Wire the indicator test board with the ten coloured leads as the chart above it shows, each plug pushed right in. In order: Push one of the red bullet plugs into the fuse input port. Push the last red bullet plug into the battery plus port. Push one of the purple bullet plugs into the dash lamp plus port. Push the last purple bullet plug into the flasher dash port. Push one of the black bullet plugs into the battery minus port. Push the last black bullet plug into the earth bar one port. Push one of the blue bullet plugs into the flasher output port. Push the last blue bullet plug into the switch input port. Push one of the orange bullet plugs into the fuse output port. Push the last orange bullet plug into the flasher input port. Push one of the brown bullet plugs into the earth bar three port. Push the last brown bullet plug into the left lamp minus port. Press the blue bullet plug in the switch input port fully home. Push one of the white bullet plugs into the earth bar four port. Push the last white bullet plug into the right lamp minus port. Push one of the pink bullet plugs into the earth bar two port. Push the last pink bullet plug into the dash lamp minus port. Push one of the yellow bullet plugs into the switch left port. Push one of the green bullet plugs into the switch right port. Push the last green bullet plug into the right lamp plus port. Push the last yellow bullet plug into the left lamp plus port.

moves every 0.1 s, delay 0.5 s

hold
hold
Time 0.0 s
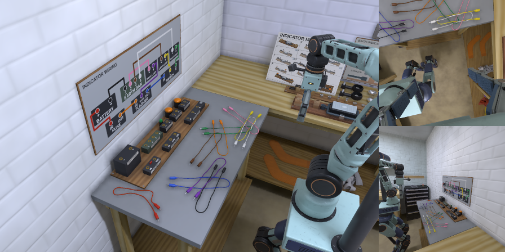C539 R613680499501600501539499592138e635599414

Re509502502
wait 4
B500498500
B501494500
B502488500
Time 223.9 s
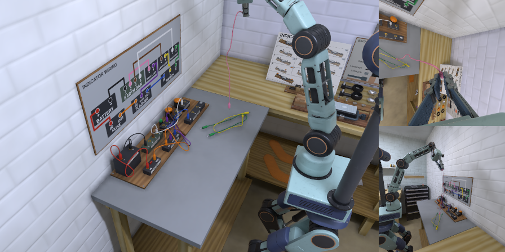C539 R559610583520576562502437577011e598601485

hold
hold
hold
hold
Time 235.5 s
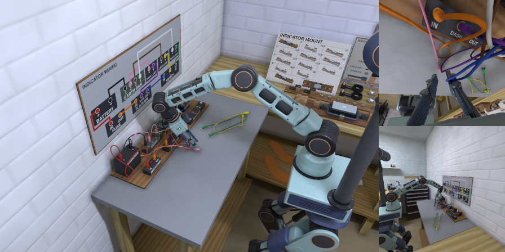C539 R506740513550586509482500598022e551643499

hold
R500500500500500500478
hold
hold
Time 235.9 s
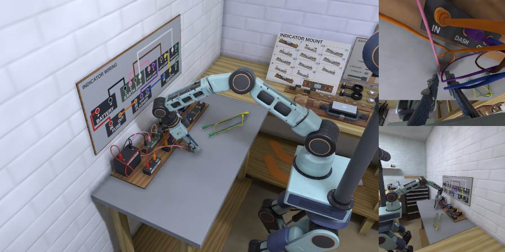C539 R506744513550586509482500598022e550646499

hold
hold
hold
hold
hold
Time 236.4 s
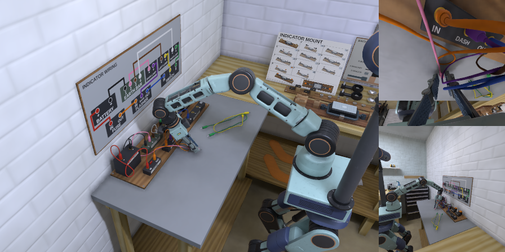C539 R506744513550586509482500598012e550646499

R500495501
R499488502500501501500
R500476503501503506500
R501467503502505512500
R502460504502506516500e537453503
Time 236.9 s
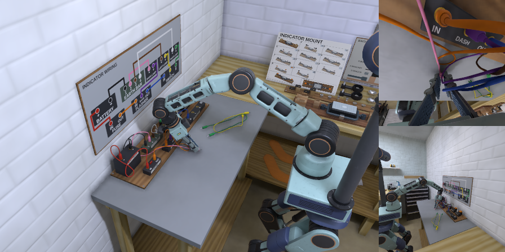C539 R506744513550586509482500598011e550646499

R501458506502507517500e541455502
R500457511502508517500
R499459514502508516500
R497463520502507517500
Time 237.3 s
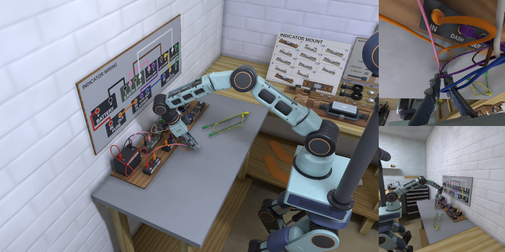C539 R506735514542590509486496599011e556636499

R495468526502507517500
R491476532502507517500
R486484536503507517500
R478492533503507517500
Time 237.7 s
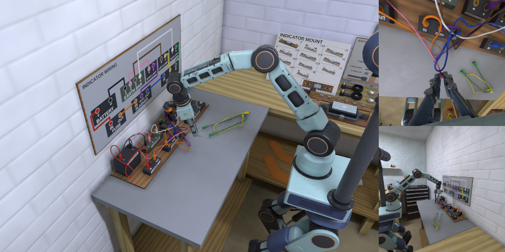C539 R506716518519598509499491600011e574618498

R471499528503507518500
R464505522503507518500
R462510517503507518500
R461515514503508518500
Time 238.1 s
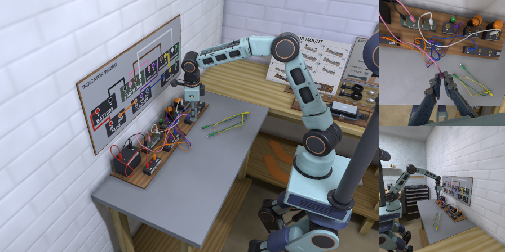C539 R502705531495599511512490599011e586610498

R464520512503508518500
R468528510504507518500
R473534507504507518500
R481536504504507518500
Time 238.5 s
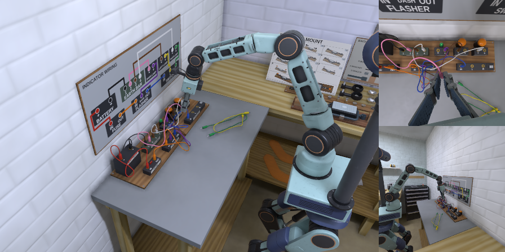C539 R488707541471594516525492596011e586612501

R490532502503506517500
R496523500502504511500
R499514499
R500507499
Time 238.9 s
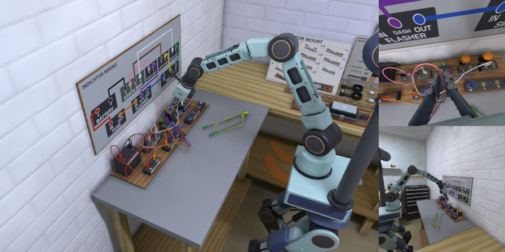C539 R474718546449583524537496593011e580615502

hold
hold
hold
R500502499500500501500
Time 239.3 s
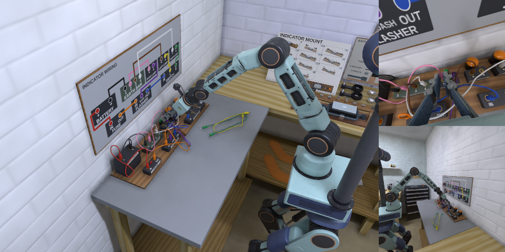C539 R471727546438573529543501590011e573618497

R501504498500500502500
R501506498
R500506499
R499505500
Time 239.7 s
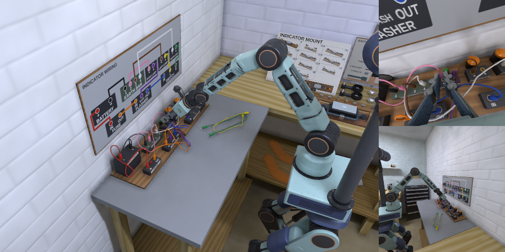C539 R471728546438573529543500590011e572618497

R500505500
hold
R500503500
hold
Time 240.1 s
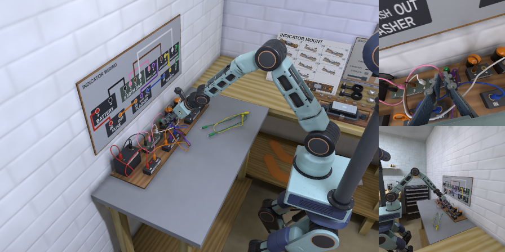C539 R471731545437572529543501590011e571619496

hold
R501509499499500499500
R501516499499500498500
R502520498499500496500
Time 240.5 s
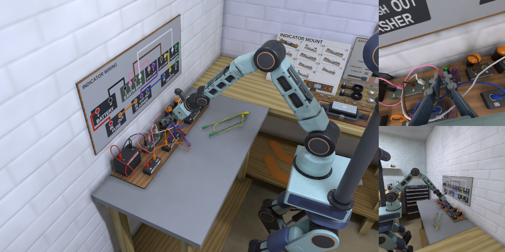C539 R471731545437572529543501590011e570619496

R503521498498500495500
R504519498
R504518498
R502509498499500497500
R500501499499500499500
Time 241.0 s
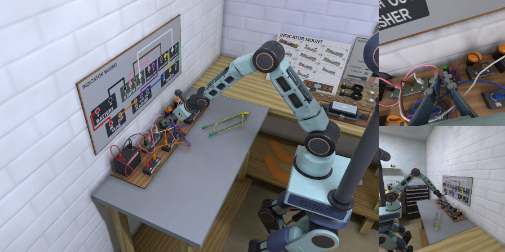C539 R471734545437572530543501590011e569621496

R500499499
R500499500500500500500
hold
R499499499500500500500
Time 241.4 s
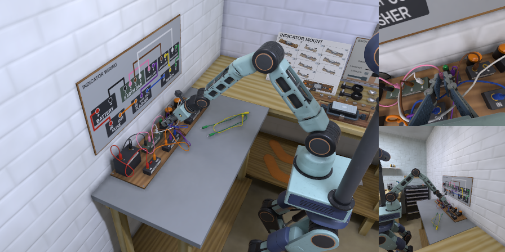C539 R471734545437572530543501590011e569620496

hold
hold
R500499500500500500510
R500499499500500500509
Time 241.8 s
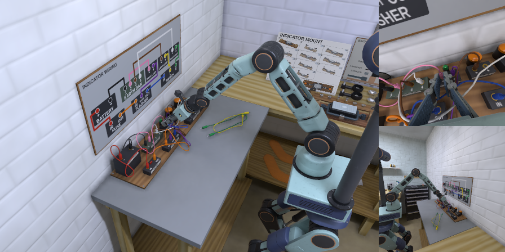C539 R471734545437572530544501590011e569620496

R504496498
R509491497
R515480494
R519469491500499499500
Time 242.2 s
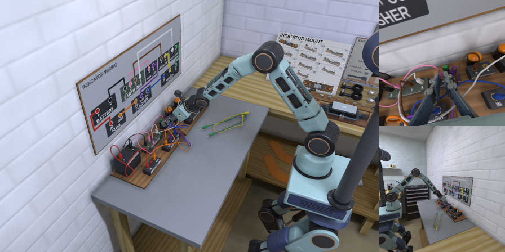C539 R471733545438572530544501590015e569620496

R519461490499496494500
R518456493499493488508
R520453499500492486500
R526457503500491485500
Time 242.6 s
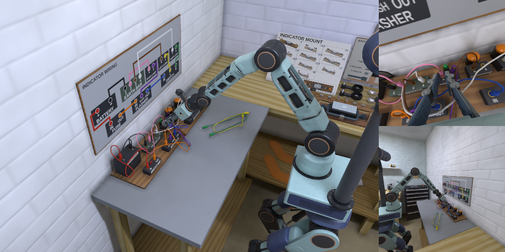C539 R476727543437572530544501590020e573616494

R534471510499491485500
R541486516499491485500
R545497520499491485500e518500513
R546503521500491485500e514502513
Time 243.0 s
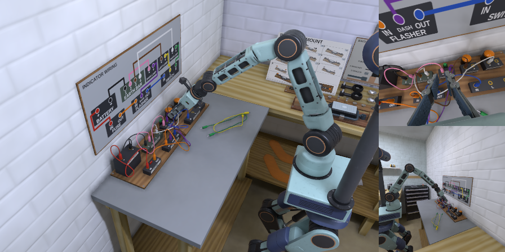C539 R485708542447581525534493594028e590608497

R546507522500491484500
R545508521500491484500
R544510522500492485500
R543513521500492485500
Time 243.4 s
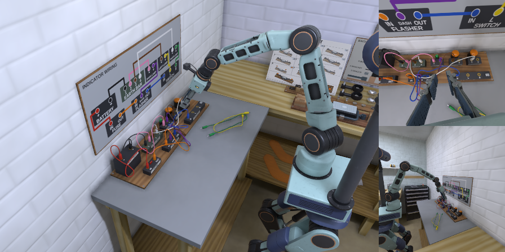C539 R502702549463591520520487597028e601606501

R543515521500492485500
R543516521500492485500
R542515520500492485500
R542516519501491485500
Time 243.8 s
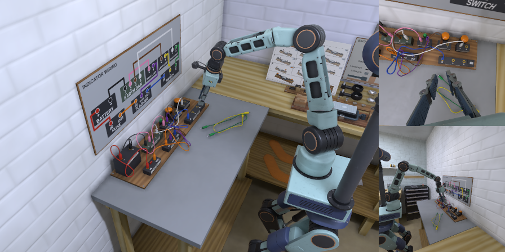C539 R521706559482597517504484599028e604607505

R542516520501492485500
R543516520501492484500
R541517520501492485500e499510513
R540519518500492485500
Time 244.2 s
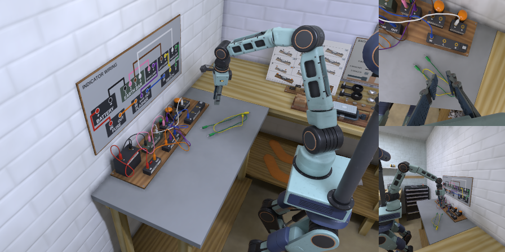C539 R537712567499599516489484598028e605610510

R539523518500492485500
R535526518501491485500
R529527514501491485500
R522524510501492485500
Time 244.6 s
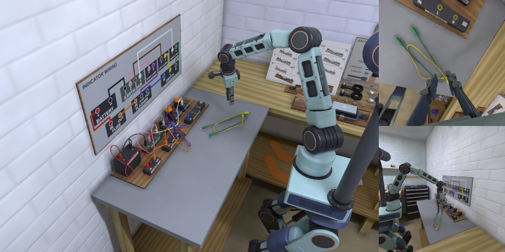C539 R555719576519596519474487596028e604613514

R514518506501494488500
R507511504501495491500
R503505502
hold
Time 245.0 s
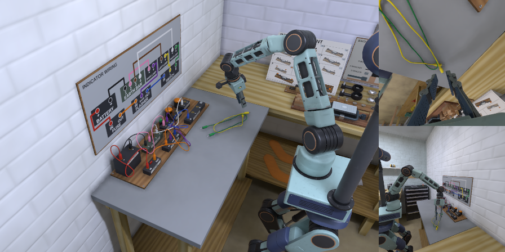C539 R571730583537590523459494591028e601619521

R501500500500500500500
hold
R500501500500500500492
R499509499
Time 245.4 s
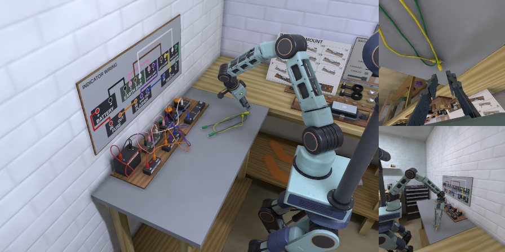C539 R574736585547584527452499588028e596623523

R499516499499501500500
R500517499
R500513500
R500510499
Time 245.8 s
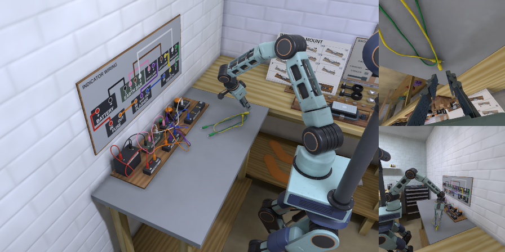C539 R575736586547584527452498588021e596623524

R499506500
hold
hold
R501500500500500500480
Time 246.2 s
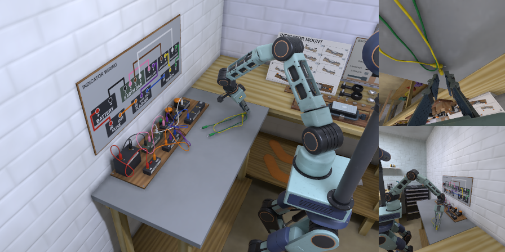C539 R575743585547584526453499588020e594627526

hold
hold
hold
hold
hold
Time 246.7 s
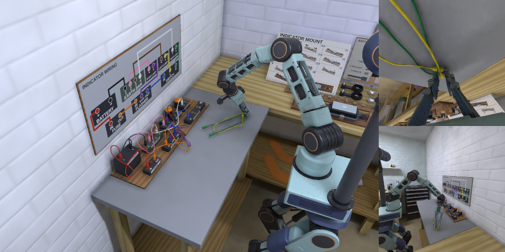C539 R575744585547584526453499588020e594628526

hold
hold
R498495500
R497488500500501501500
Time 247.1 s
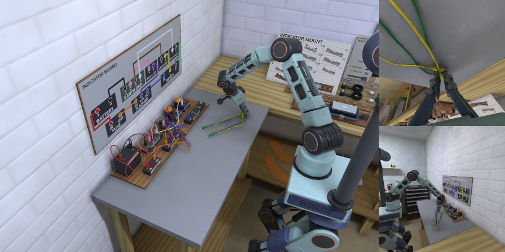C539 R575744585547584526453499588011e594628526

R495477500499502506500e517486494
R494467500497503512500
R491461499495504516500
R486460499494505518500
R479463499494505518500
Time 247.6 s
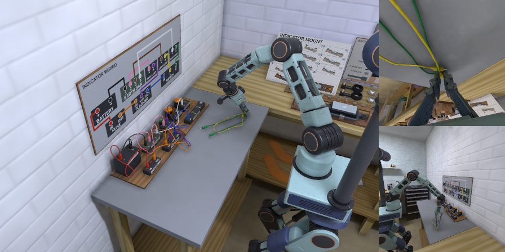C539 R574742585547584526453499588011e594626526

R472469498495505518500
R464477498495505517500
R460485497495504517500
R458493497495504518500
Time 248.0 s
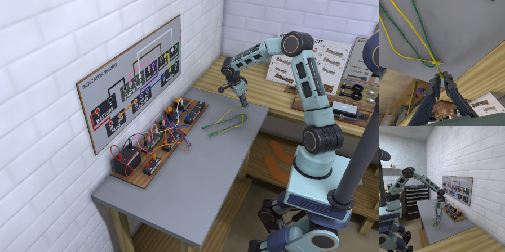C539 R570726585529594518459495591011e606617521

R457495497495505519500
R458496498495505518500
R457497497495505518500e508509512
R457498497495505518500e509510513
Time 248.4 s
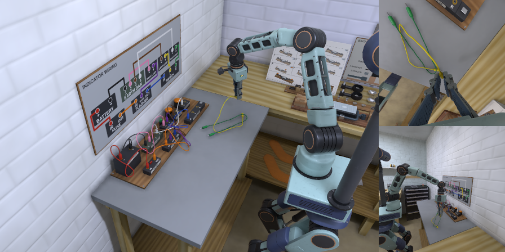C539 R556715584505599509467493594011e611616520

R457498497495505518500e508511512
R457501497496505518500
R457506496496505518500
R461517496495505518500
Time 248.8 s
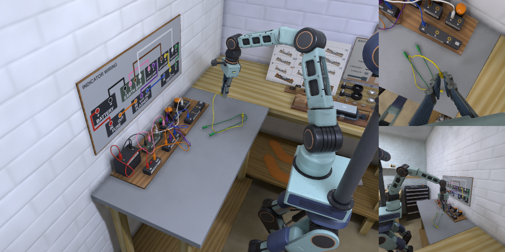C539 R539713582483598502475493597011e614619524

R467527497495505519500
R478534498495505519500
R489533498496504517500
R496525498498503511500
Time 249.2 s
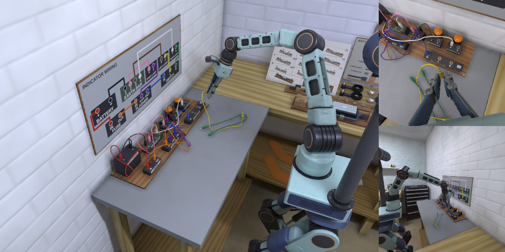C539 R518713580455589497485495599011e615624530

R499515499499501504500
R500507499
hold
R500501499
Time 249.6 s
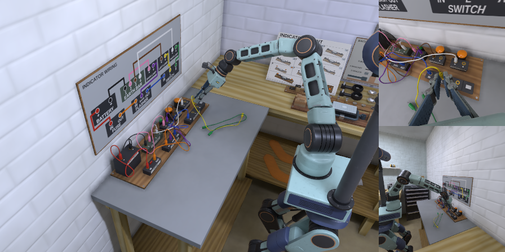C539 R508724579435576495492500600011e623637540

hold
hold
hold
R501502500
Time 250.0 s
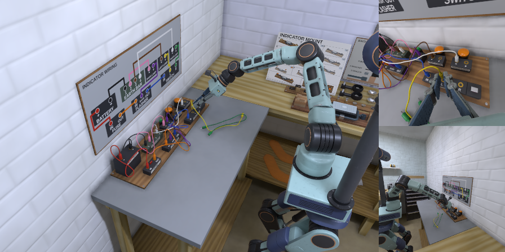C539 R508729579430571495493501600011e625641542

R501505500500500501500
R501506500
R501506500
R500506499
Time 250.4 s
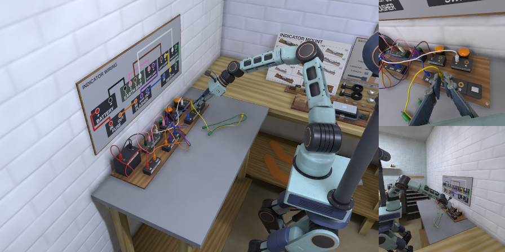C539 R508729579430571495493501600011e625641542

R500507500
R501511500500500498500
R502515501500500497500
R504518501500500497500
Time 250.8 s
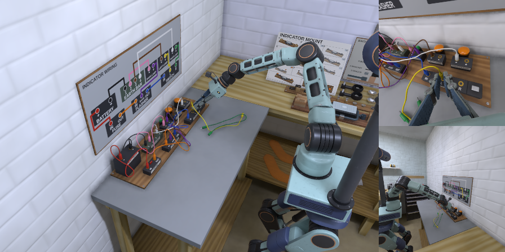C539 R508732579429570495493501600011e626643543

R505519502500500496500
R505520502
R504518502
R502510501500500497500
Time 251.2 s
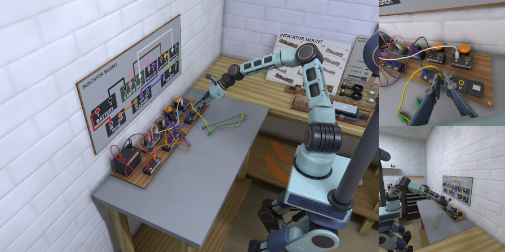C539 R508734579430571495493501600011e625644544

R500501500499500499500
R499499500
R499499500500501499500
hold
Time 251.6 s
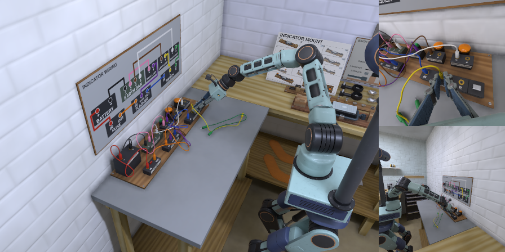C539 R508734579429570495493500600011e625645544

hold
R500499500500500501510
R500499500500500501509
R500500500
